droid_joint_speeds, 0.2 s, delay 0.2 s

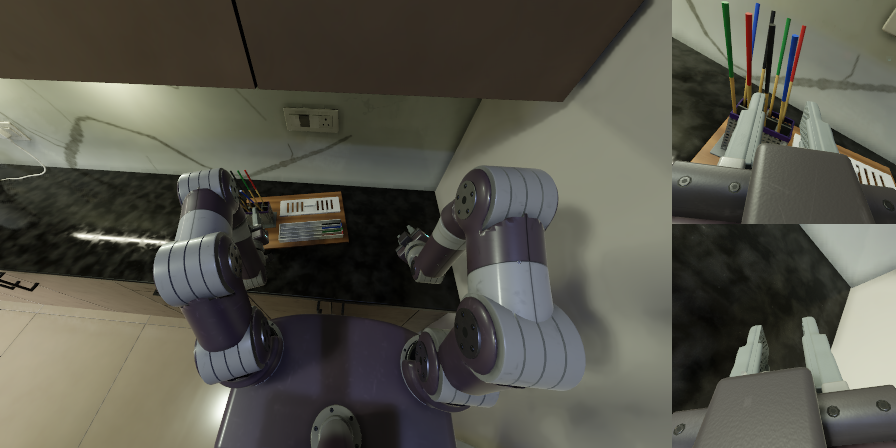R joints 0 6 48 127 0 -56 -55, 441 -191 324, 82 0 -57, 47 -58 67, 34. L joints 20 31 49 118 1 -107 11, 449 334 355, 93 36 -3, 36 -91 19, 35. Torso joints 775. Base. Head 5 54. Camera 15 7 944, 58 5 -81, 9 -100 0

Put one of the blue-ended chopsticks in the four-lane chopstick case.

[0.00, 0.00, 0.00, 0.00, 0.00, 0.00, 0.00, 0.64, 0.00, 0.02, 0.01, -0.02, -0.01, -0.02, 0.01, 0.63, 0.000, 0.000, 0.000, 0.00, 0.00, 0.00]
